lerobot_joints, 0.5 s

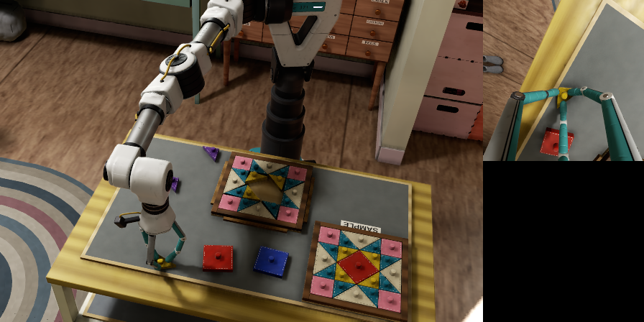R joints 90 33 -72 15 -106 90 2, 736 -471 851, 0 0 -100, -93 36 0, 22, tips 0 -17 200, 14 9 199, -15 8 199. Torso joints 288. Base. Camera 1579 -434 1992, -71 13 -69, 13 99 5
{"j1.pos": 90.0, "j2.pos": 33.2, "j3.pos": -71.9, "j4.pos": 15.3, "j5.pos": -106.1, "j6.pos": 89.8, "j7.pos": 2.3, "grip.pos": 12, "thumb_x.pos": 0.0, "thumb_y.pos": -17.3, "thumb_z.pos": 199.9, "index_x.pos": 14.4, "index_y.pos": 8.7, "index_z.pos": 199.3, "middle_x.pos": -15.5, "middle_y.pos": 8.5, "middle_z.pos": 199.4, "t1.pos": 288.3, "forward.pos": 0.0, "left.pos": 0.0, "turn_left.pos": 0.0}

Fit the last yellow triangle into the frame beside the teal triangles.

{"j1.pos": 90.0, "j2.pos": 33.1, "j3.pos": -71.9, "j4.pos": 15.1, "j5.pos": -106.1, "j6.pos": 89.6, "j7.pos": 2.1, "grip.pos": 0, "thumb_x.pos": 0.0, "thumb_y.pos": -11.3, "thumb_z.pos": 198.9, "index_x.pos": 10.6, "index_y.pos": 5.9, "index_z.pos": 199.3, "middle_x.pos": -11.5, "middle_y.pos": 6.5, "middle_z.pos": 199.4, "t1.pos": 288.2, "forward.pos": 0.1, "left.pos": -0.1, "turn_left.pos": 0.0}
